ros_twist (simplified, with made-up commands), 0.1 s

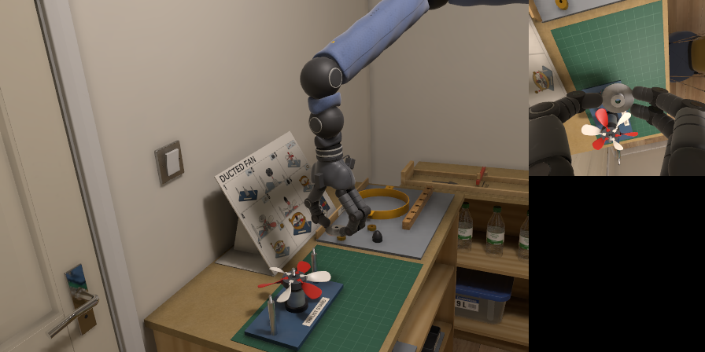R 696 -206 153, -4 1 -100, -92 38 4, 43, tips 0 -33 159, 15 32 161, -15 33 160. Base. Camera 359 820 705, 42 -84 -35, -91 -41 -10

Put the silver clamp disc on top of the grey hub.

twist: {linear: {x: 0.118, y: 0.262, z: 0.023}, angular: {x: 0.00, y: 0.00, z: 0.00}}
gripper: {position: 0.028}
thumb: {thumb_x: 0.000, thumb_y: 0.000, thumb_z: 0.000}
index: {index_x: 0.000, index_y: 0.000, index_z: 0.000}
middle: {middle_x: 0.000, middle_y: 0.000, middle_z: 0.000}
cmd_vel: {linear: {x: 0.000, y: 0.000}, angular: {z: 0.00}}
